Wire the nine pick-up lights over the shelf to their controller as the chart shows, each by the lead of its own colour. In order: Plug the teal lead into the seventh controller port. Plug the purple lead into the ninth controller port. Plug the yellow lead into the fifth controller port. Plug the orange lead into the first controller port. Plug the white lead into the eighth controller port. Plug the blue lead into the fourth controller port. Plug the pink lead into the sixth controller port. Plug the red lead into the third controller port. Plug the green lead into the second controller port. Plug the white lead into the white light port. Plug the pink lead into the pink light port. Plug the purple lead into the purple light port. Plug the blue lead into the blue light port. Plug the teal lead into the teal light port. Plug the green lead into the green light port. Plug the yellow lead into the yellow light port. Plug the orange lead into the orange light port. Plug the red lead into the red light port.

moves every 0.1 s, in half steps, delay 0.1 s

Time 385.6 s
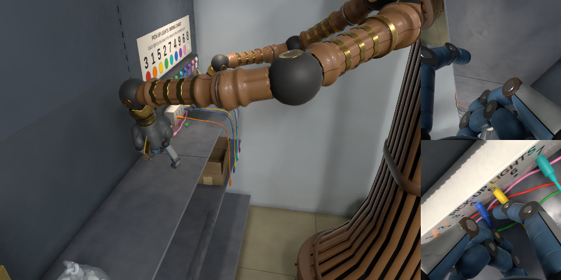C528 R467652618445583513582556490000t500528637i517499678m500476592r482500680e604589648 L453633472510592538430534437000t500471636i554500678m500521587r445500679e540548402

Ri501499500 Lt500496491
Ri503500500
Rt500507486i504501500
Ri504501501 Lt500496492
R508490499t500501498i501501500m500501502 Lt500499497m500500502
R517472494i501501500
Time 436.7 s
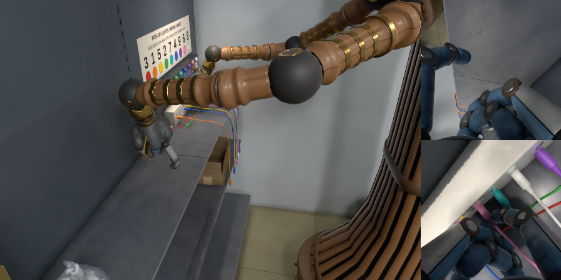C528 R470651635459591510588542478000t500527637i510502678m500476593r490501678e602589646 L452633472510592538430533437000t500471636i554500678m500522586r446500678e540547402

R510500498t500506488i488499493r516497490
Lt500496491
hold
hold
Lt500496492
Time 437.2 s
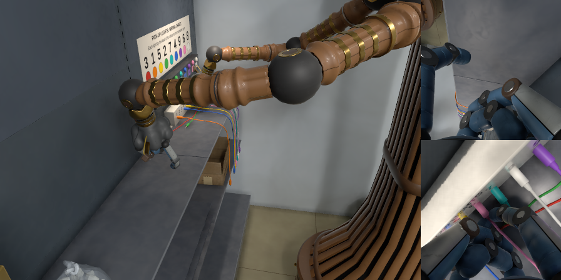C528 R471651635459591510588542478000t500527637i511499678m500476593r490498678e604590647 L452633472510592538430533437000t500471636i554500678m500522586r446500678e540547402

hold
Lt500496491
hold
hold
Lt500496492
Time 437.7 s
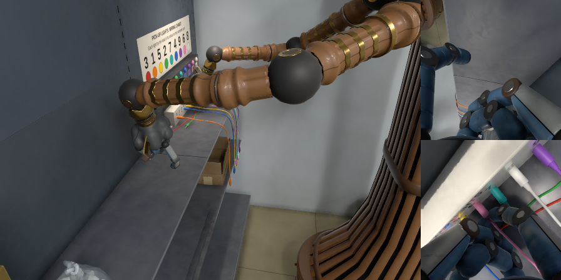C528 R471651635459591510588542478000t500527637i511498678m500476593r490498678e604590647 L452633472510592538430533437000t500471636i554500678m500522586r446500678e540547402

hold
Lt500496491
Rt500507485i507500501r493500501
hold
Rt500507488i507500501r493500501 Lt500496492
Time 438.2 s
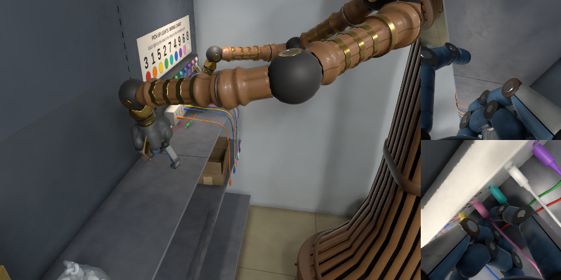C528 R471652635459591510588542478000t500527637i513498678m500476593r488497678e604590647 L452633472510592538430533437000t500471636i554500678m500522586r446500678e540547402

Ri507501501r493501501
Ri507501500r493501500 Lt500496491
Ri507501500r493501500
Rt500507486r493501500
Rt500507485i504501502r493501501 Lt500496492
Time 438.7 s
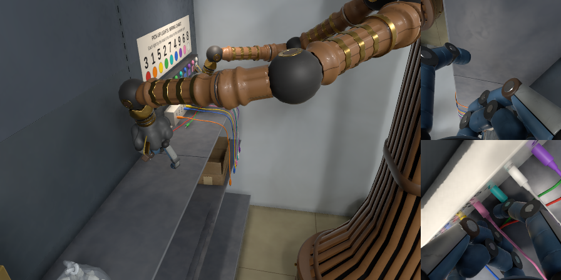C528 R472651635459591510588542478000t500528637i521499678m500476593r480498677e604590647 L452633472510592538430533437000t500471636i554500678m500522586r446500678e540547402

Ri501500503
Ri495500500r497500503 Lt500496491
Ri493500499r504499501
Ri493499499r507499500
Rt500507486i499499500r507498500 Lt500496492
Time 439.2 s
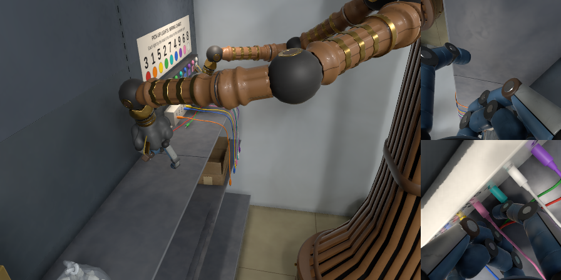C528 R472651635459591510588542478000t500528637i517499678m500476592r479498679e604590647 L452633472510592538430533437000t500471636i554500678m500522586r446500678e540547402

Rt500507487i502500501r504499500
Rt500507486i504501500r499501500 Lt500496491
Ri503501500r497502500
Rt500507485i502501500
Rr498502501 Lt500496492
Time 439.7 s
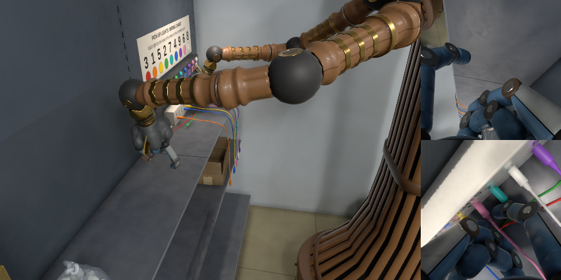C528 R471651635459591510588542478000t500528637i518499678m500476592r482498678e604590647 L452633472510592538430533437000t500471636i554500678m500522586r446500678e540547402

Ri502501501r497502501
Ri503501501r496503502 Lt500496491
Ri504502502r495503502
Rt500507486i505502502r495502502
Rt500507487r495501502 Lt500496492
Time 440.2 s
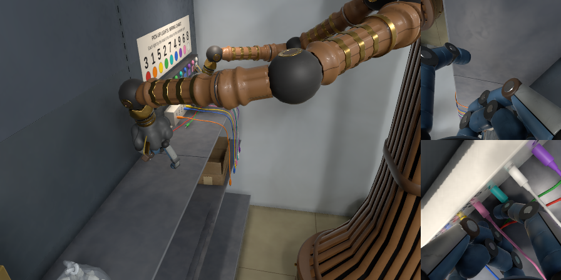C528 R471651635459591510588542478000t500528637i520500679m500476592r480501679e604590647 L452633472510592538430533437000t500471636i554500678m500522586r446500678e540547402

Rt500507486i504500502r496499501
Ri503499502r497498501 Lt500496491
Rt500507485i502498501r498496501
R504496501t500501498i499499499m500501502r501499500 Lt500499497m500500502
R511478496r501501500
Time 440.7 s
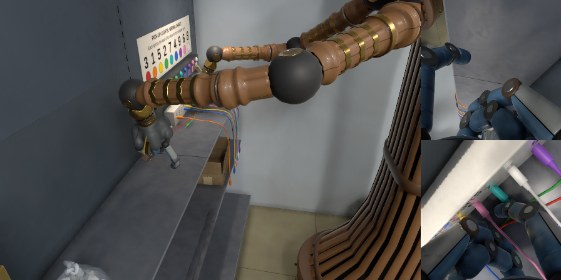C528 R472651635459591510588542478000t500528637i521500680m500476592r479499679e604590647 L452633472510592538430533437000t500471636i554500678m500522586r446500678e540547402

R518458485501500502500i499500500m500500503r501501500
R515450458502502506500t500501498m500500502 Lt500499497
R504454430503504508500m500500502 Lm500500502
R487472411503504509500
R473488403505504513500 Lt500499498
